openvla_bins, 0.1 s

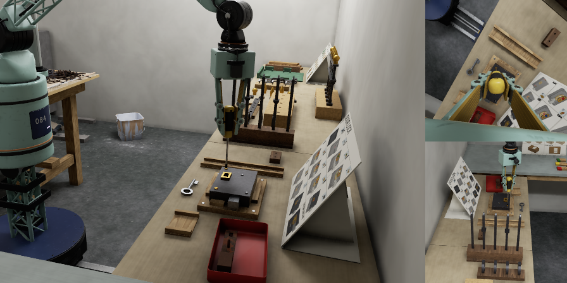R 51 -47 1249, -4 93 35, 98 -4 21, 30. Base. Camera 1362, 4 -93 -35

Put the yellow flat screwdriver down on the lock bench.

128 128 128 128 131 131 1 128 128 128
